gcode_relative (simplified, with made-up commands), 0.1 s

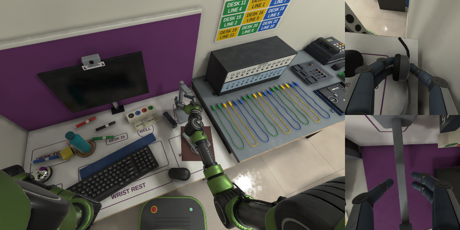R 679 -51 883, 84 48 -25, -50 87 0, 38, tips 0 -28 145, 12 27 147, -12 27 146. L 79 646 784, -57 -21 -79, -35 94 0, 25, tips 0 19 145, 12 -23 146, -12 -23 146. Base. Head 0 57. Camera 102 2 1597, 54 0 -84, 0 -100 0

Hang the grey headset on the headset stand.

T1 G91 G1 X0.5 Y0.4 Z-0.4 A0.0 B0.0 C0.0 S28.8
T1 M100 (thumb) 0.0 2.5 0.0
T1 M100 (index) 0.0 -2.6 0.0
T1 M100 (middle) 0.0 -2.6 0.0
T2 G91 G1 X0.0 Y0.0 Z0.0 A0.0 B0.0 C0.0 S10.4
